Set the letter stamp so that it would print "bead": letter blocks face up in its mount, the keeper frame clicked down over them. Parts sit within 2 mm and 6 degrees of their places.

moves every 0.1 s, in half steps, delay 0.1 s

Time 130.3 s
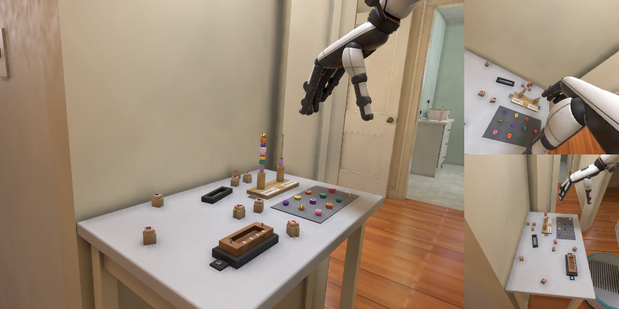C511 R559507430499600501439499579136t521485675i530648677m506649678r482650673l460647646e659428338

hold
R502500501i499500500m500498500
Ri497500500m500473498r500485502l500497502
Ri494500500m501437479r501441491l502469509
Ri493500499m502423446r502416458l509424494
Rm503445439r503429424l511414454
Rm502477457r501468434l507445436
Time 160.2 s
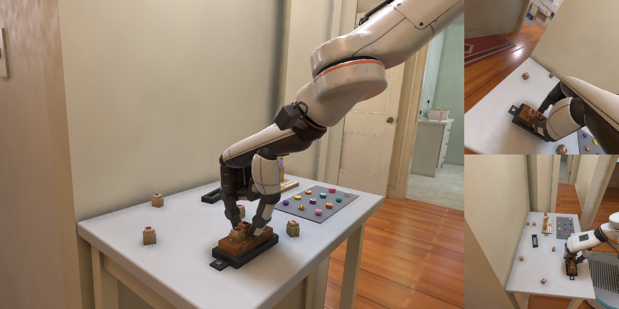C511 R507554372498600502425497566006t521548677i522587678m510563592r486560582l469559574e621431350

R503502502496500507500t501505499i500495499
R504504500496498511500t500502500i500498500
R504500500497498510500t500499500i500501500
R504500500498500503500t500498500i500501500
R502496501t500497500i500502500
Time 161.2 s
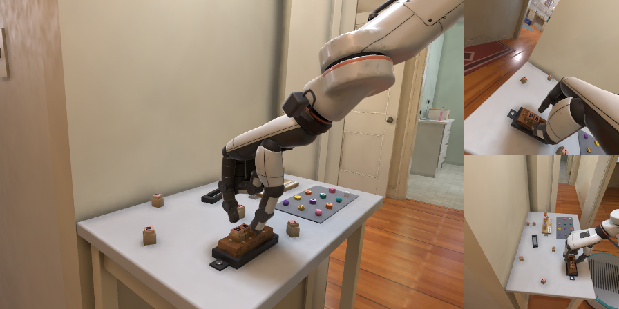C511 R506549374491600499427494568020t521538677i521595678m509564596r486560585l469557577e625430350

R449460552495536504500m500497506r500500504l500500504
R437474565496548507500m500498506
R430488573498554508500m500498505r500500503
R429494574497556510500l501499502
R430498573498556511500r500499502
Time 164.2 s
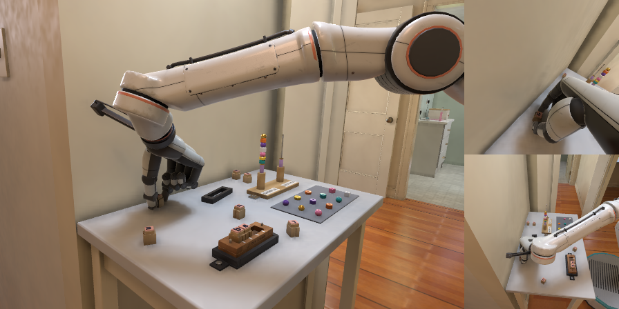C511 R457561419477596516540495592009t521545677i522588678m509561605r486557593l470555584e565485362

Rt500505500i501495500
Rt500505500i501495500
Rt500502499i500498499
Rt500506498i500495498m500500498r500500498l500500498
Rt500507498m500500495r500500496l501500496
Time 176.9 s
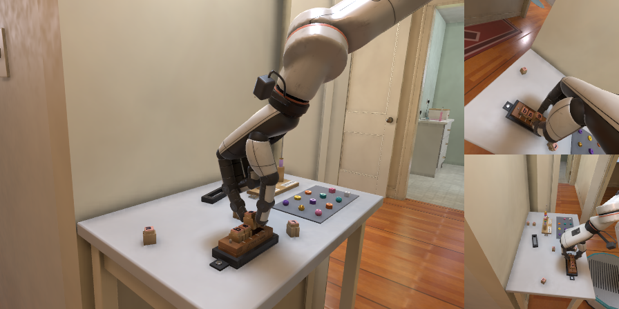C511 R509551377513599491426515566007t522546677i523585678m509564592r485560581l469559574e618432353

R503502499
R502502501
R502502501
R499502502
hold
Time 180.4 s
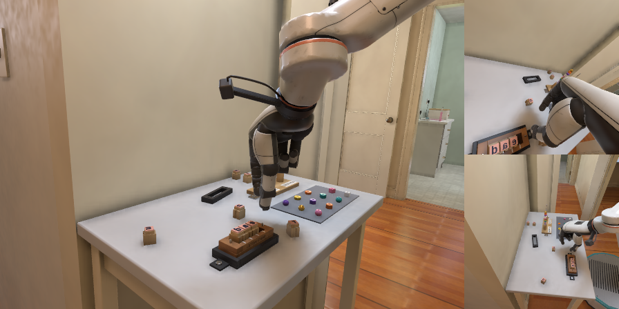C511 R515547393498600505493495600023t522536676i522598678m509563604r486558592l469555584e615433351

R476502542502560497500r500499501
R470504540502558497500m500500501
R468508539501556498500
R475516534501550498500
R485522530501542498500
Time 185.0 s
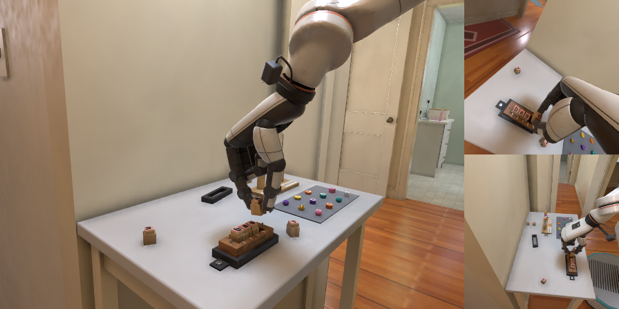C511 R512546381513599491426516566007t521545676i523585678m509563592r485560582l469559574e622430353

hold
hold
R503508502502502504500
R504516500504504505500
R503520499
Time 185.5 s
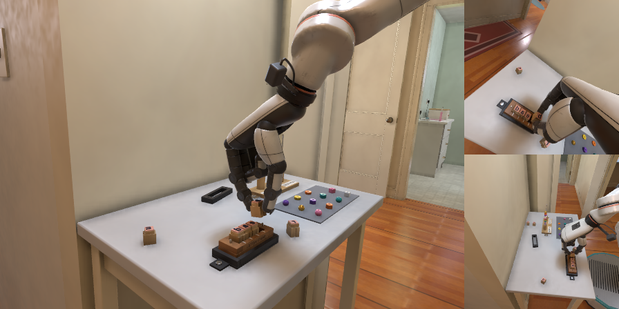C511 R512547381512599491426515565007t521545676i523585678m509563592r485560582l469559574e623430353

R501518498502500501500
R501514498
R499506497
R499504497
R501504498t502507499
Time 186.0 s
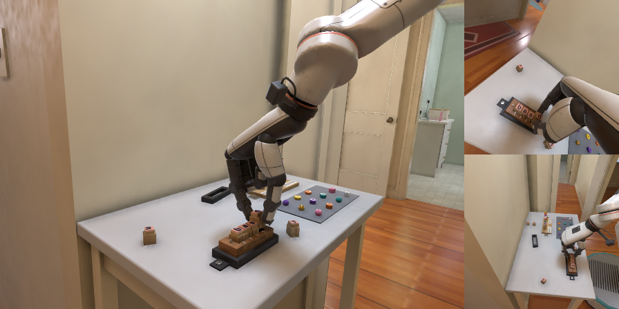C511 R512552380511599493426513566007t521545676i523585678m509563592r485560582l469559574e621431353

hold
R502502501
R501502503
R501502505501500503500
R505502503504500505500
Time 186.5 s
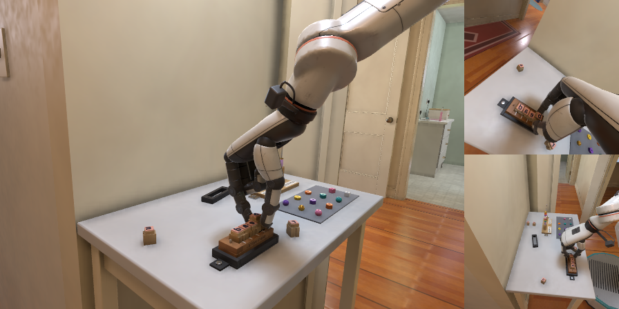C511 R512553380511599493426513566007t522546677i523585678m509563592r485560582l469559574e620431353

R505502499507500508500
R505502496508500509500
R506500497508500509500
R506500497508500509500
R505500496508500509500
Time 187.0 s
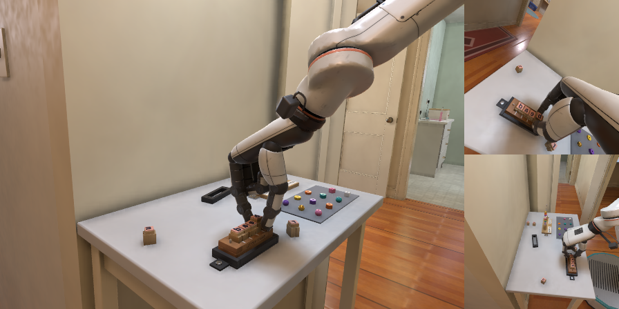C511 R512554380504600498425504567007t522546677i523585678m509563592r485560582l469559574e623430352

hold
hold
hold
R504502500499498502500t500503499i500497499
R505502499497496505500t501500500i500500501
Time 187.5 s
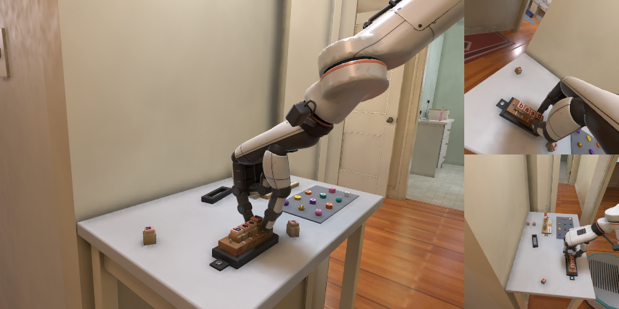C511 R512554380499600502425498567007t522546677i523585678m509563592r485560582l469559574e624430352

Rt500499500i500501500
Rt500498500i500501500
R503498499t500497500i500502499
R502492501t500497500i500503500
R500478507500498500500t500492500i499509500m500498504r500498503l501498503
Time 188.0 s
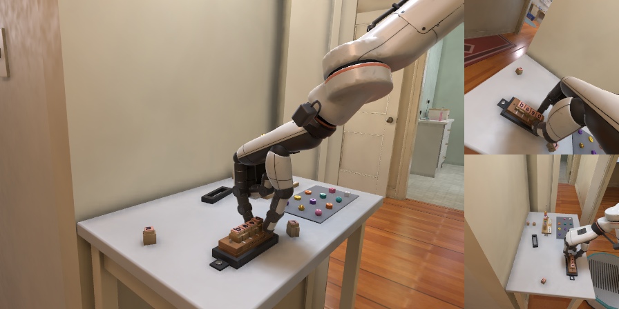C511 R513555380497600500424498565010t522544677i523587678m509563592r485560582l469559574e625429352

R502468517500496500500t499490500i499512500m500499507r501497505l501497504
R499472541500492500500t499493500m500500505r501496506l501497505
R496480567500490500500m500500503r500497505l501498504
R485494586500488500500m500500503r500500503l500500502
R476502593500488500500r500500503l500500503
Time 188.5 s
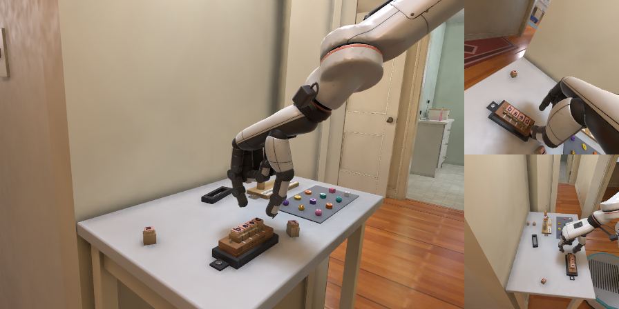C511 R512549388498600501421498561026t522534677i522599678m509562598r486556588l470555579e627429353

R470508596502490501500m499500503
R465510596502492501500m499500503r500500503l501500503
R465512593502494501500m500500503l501500502
R465512593502496501500m500500503r500501502l500501502
R465510593501496503500m500501503
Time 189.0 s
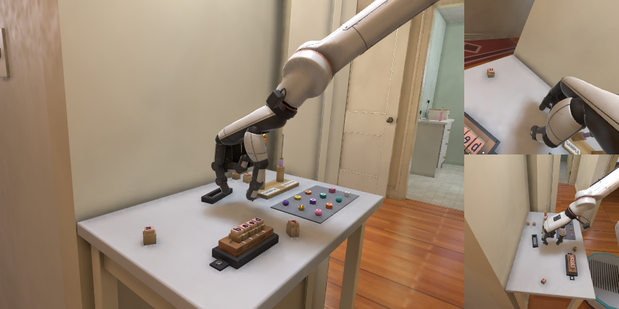C511 R502552414499600500415499553026t521533677i522600678m509561602r486556592l470555583e615434364

R465508588
R467504580502494504500
R475502564503492502500m500500501
R486504545503492502500
R493508528503494502500
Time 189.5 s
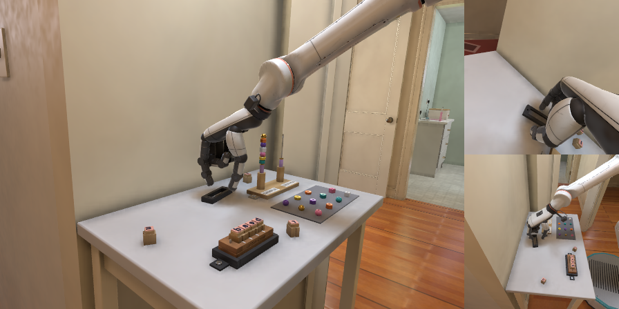C511 R493554436499600500413499548026t521534677i522600678m509562605r486557593l469556585e603443376

R498506511
hold
hold
R503498499
hold
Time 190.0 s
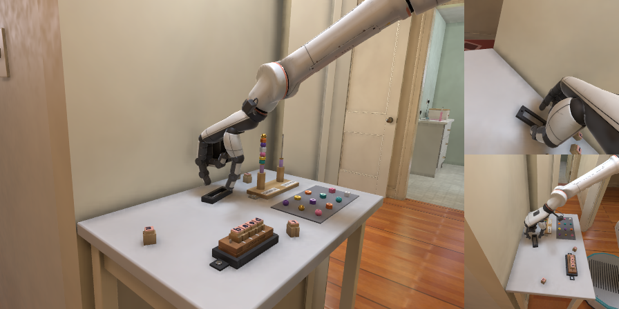C511 R491555440498600502411498546026t521534677i522600678m509562605r486557593l469556585e602445379

R503506499
R503518502
R505526503
R505526503502500501500
R503518499
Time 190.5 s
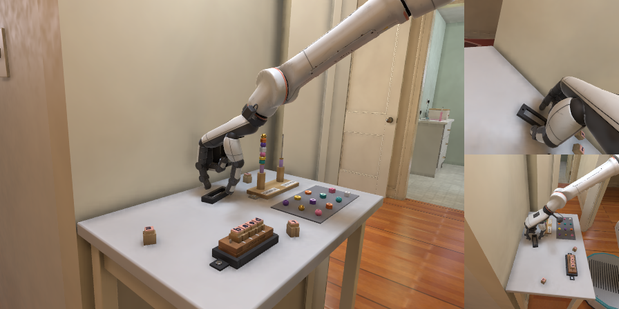C511 R491559440498600502411498546026t521534677i522600678m509562605r486557593l469556585e601446379

R503506499
hold
hold
Rt500503500i499497500
Rt500506500i499495500
Ri499494500
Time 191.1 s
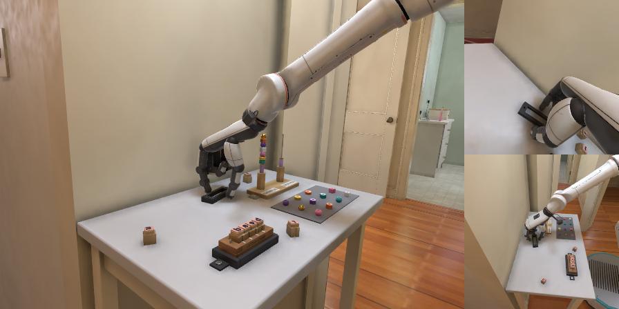C511 R492561441498600502411497546025t521534677i521598678m509562605r486557593l469556585e600447380

Rt500506500i500494500
Rt500506500i500493500
Rt500507500i500493500
Rt500507499i501493499
Rt500504499i500496499
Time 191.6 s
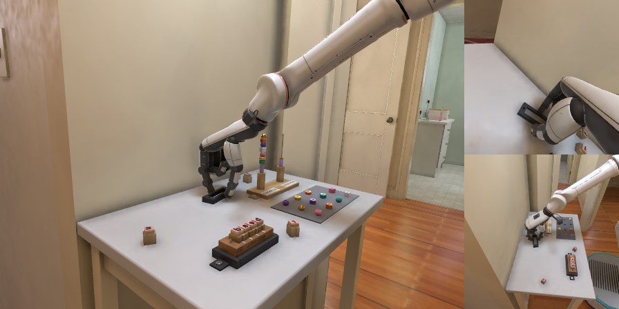C511 R492561441498600502411497546017t521538678i521591679m509562605r486557593l469556585e600447380

Rt501508498i501493498m500500498r499501498l501500498
Rt501509498i501493498m500499495r500500496l501501496
Rt501510498i501493498r500500496
Rm500500495r500500496l501501496
Rm500500495r500500496l500501497
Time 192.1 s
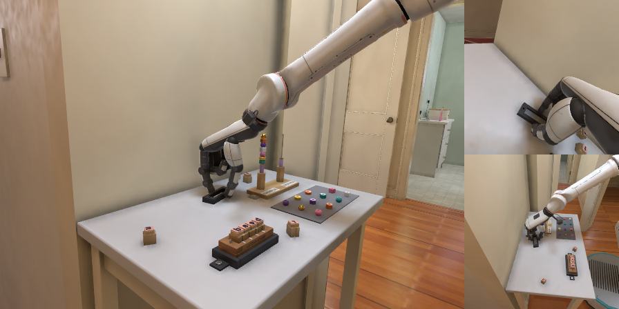C511 R492561441498600502411497546015t521539677i522589678m509561601r486557590l470557581e600447380

Rr500500496l500501497
Rm500500496r500501496l500501497
R501500498m500500496r500501496l500501497
R502486492
R506468482500502500500m500501497r499502498l500500498
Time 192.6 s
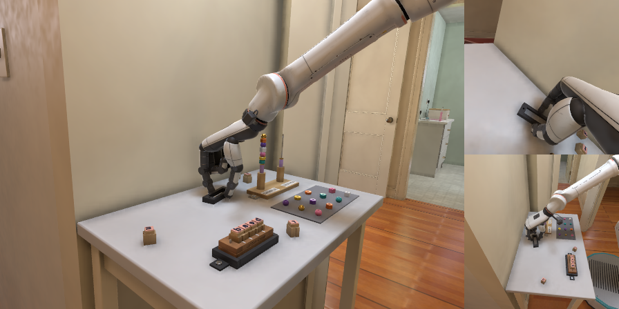C511 R492561441498600502411498546015t521539677i522590678m509562594r486558583l469558576e600447380

R512458459498504499500
R517462436498506496500
R520472417499508495500
R523476405497510494500
R524480398495510493500
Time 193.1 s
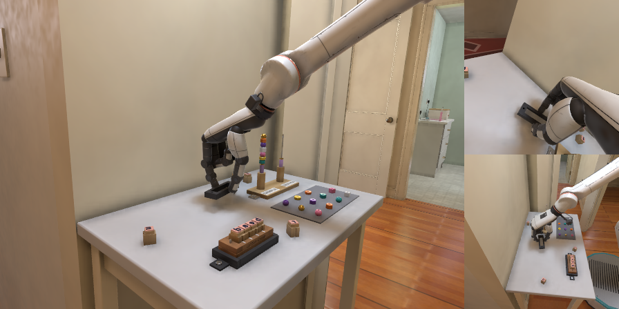C511 R495553425500600501414500551016t521539677i522590678m509563592r486559582l469558574e606440371

R524482398495510493500
R524484398495510493500
R523482400495510493500
R524482398495510493500
R525486401495510493500
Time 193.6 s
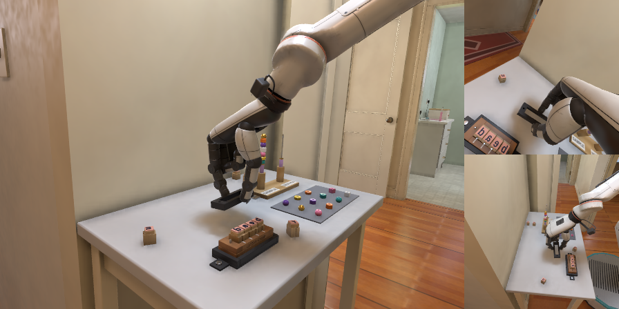C511 R502548397505600497420506559016t521539677i522590678m509563592r486559582l469558574e615433359

R522490411495508493500
R517494427495506493500
R513500445494504494500
R511508465495504497500
R507506483
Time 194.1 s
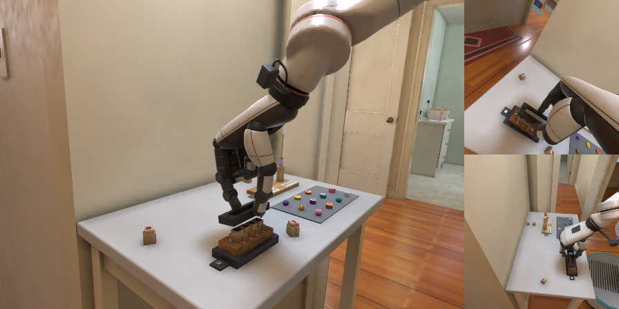C511 R507547377509599493424511564016t521539677i522590678m509563592r486559582l469558574e620431353

hold
hold
hold
R502508501497498501500
R504514500496498502500
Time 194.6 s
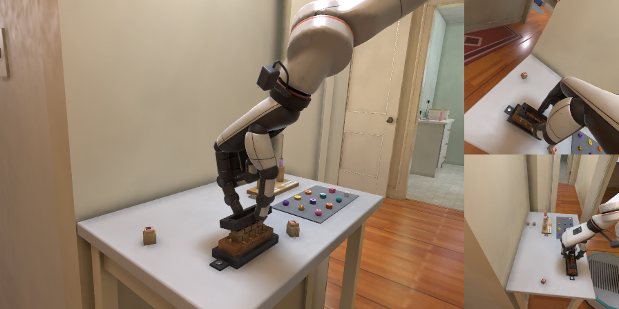C511 R507548375509599492424512564016t521539677i522590678m509563592r486559582l469558574e620431352

R504516500
R503510499
R503506499
R503504499502500501500
hold
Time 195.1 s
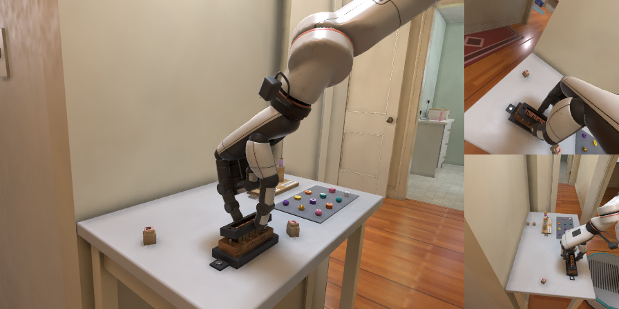C511 R507551375508599491424512564016t521539677i522590678m509563592r486559582l469558574e619431353

R505500499
R506498497504500505500
R506500497508500509500
R506502497509500512500
R505502499507500511500
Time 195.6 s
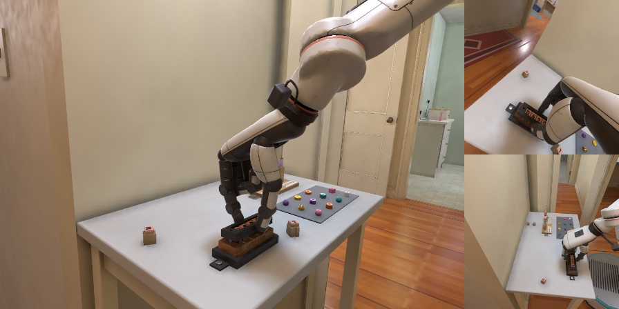C511 R508552375502600496423504564016t521539677i522590678m509563592r486559582l469558574e622430352

R504502498507500508500
R504502498506500506500
R503502499504500505500
R503504502
R502502501
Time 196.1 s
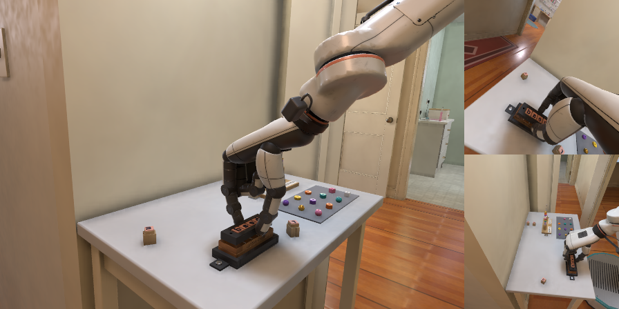C511 R508553375497600500423498564016t521539677i522590678m509563592r486559582l469558574e623430351

hold
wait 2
R502500501t502518495i502483495m500500501r500500501l501500501
R502502501t504531490i505470490
R502506501t505542484i508460483m500501500r500501500l501500500
R502508501m500501498r500501498l500501498
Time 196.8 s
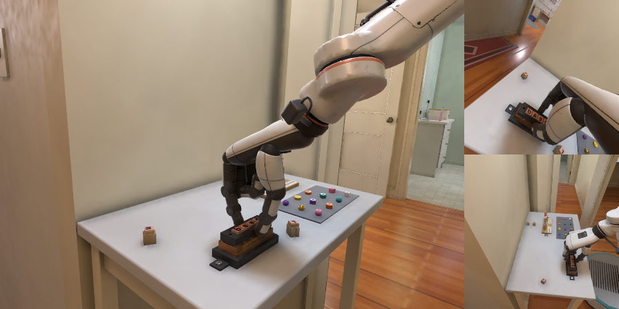C511 R508554375497600500423498564014t522541677i522590678m509563593r486559583l469558575e622430351

R503512499r500501497
R502516501m500501498r500501497
R503520502t505541484l500500499
R503524502
R503526502
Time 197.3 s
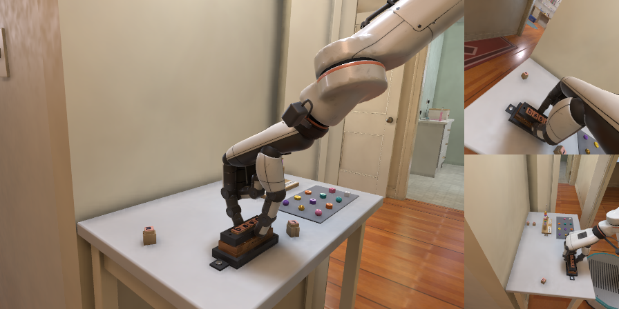C511 R508554375496600500423497564014t521541677i522589678m510564590r486561580l469559573e622430351

R503526502
hold
hold
R503518502
R503510502
R502506501
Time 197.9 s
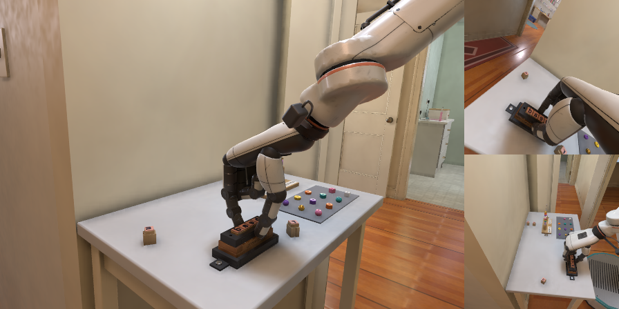C511 R508555375496600500423497564014t521541676i522588678m510564590r486561580l469559572e622430351

R502500501
R502494501
R502490501
R502490501
hold
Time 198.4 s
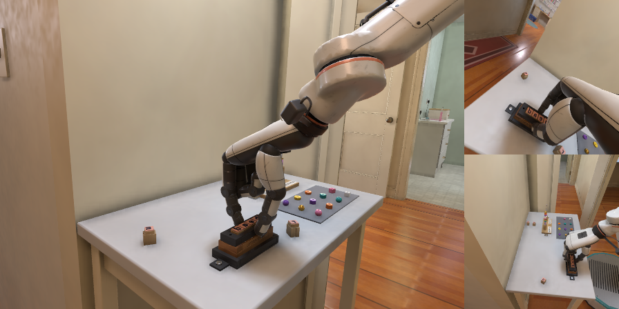C511 R508553375497600500423498564015t522541676i522589678m510564590r486561580l469559572e623430351

hold
hold
R503502499t502522494i504479493
R503506499t500501500i500499500
R502504501t500499500i500501500
Rt500499500i499501500
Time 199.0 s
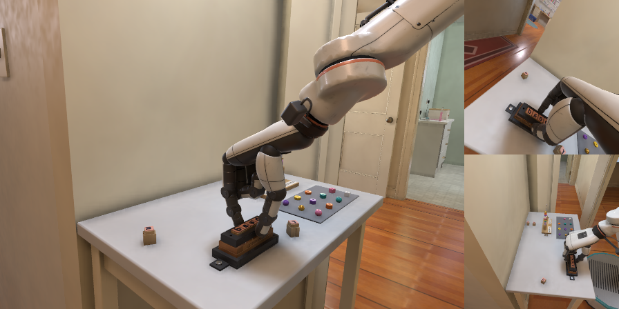C511 R508554375497600500423498564017t521539677i522590678m510564590r486561580l469559572e622430351

Rt500499500i500502500
Rt500498500i500502500
Rt500493499i500509499m500498504r500500504l501498503
Rt500488499i500514499m500499505r500498505l501497505
R503494499t500485500i500517500m499498510r500497510l501497508
R503488499t500488500i500514500m499500509
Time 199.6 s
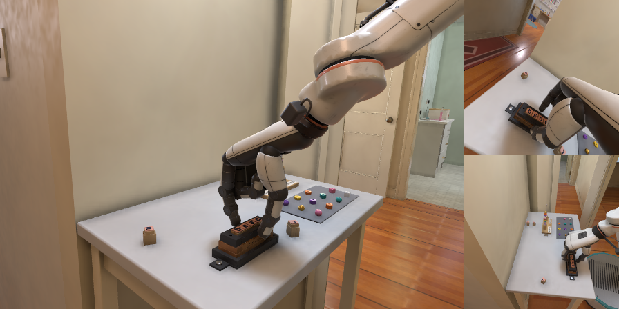C511 R508554375497600500423498564033t521529676i521602677m510563594r486559584l469557576e622430351

R502474501m499500508r500500505l500500504
R502456501t500498500i500503500m500500505r500500503l501500502
R502434501m500499503r500500503l501500502
R502420501499500497500l501500502
R502416501m500500501r500499502l500500502
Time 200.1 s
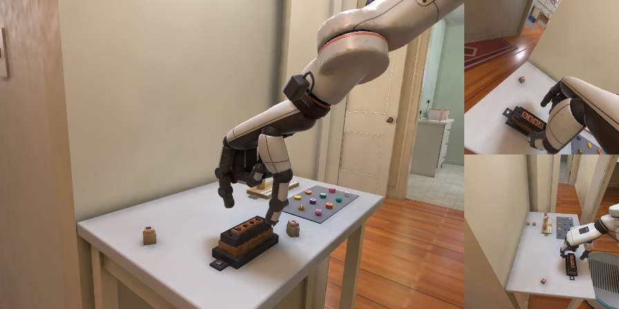C511 R508545375497600500423497564046t521520676i521613678m509562604r486558592l470556582e628429351

R500420500498500496500
R502438501
R500456500
R502478501
hold
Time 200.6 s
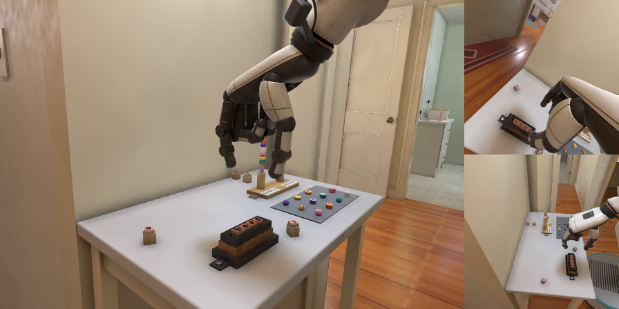C511 R508526375499600499424499564046t521520676i521613678m509562605r486557594l469556584e635428350

hold
hold
hold
hold
R503498499
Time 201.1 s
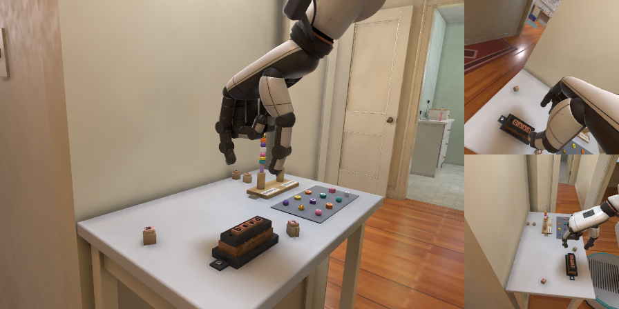C511 R508525375499600499423500564046t521520676i521613678m509562605r486557594l469556584e635428350

hold
hold
hold
hold
hold
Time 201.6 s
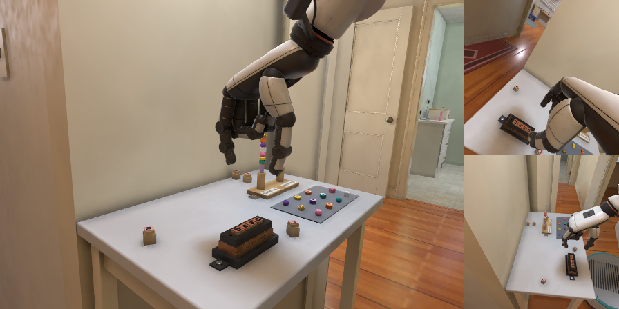C511 R508525375499600499423500564046t521520676i521613678m509562605r486557594l469556584e635428350

done
